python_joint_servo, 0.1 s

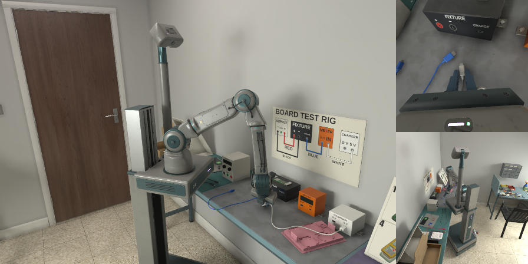R joints -8 56 -15 117 81 50 27, 475 96 18, -3 60 -80, 97 -19 -17, 15. Torso joints 597. Base. Camera 647 -1090 701, -39 89 -26, 92 39 -4
arm.servo_j([-0.145, 0.977, -0.266, 2.037, 1.409, 0.872, 0.467])
arm.gripper.move(0.015)
torso.move(0.597)
base.move(0.000, 0.000, 0.000)

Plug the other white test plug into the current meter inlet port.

arm.servo_j([-0.153, 0.979, -0.259, 2.031, 1.415, 0.866, 0.476])
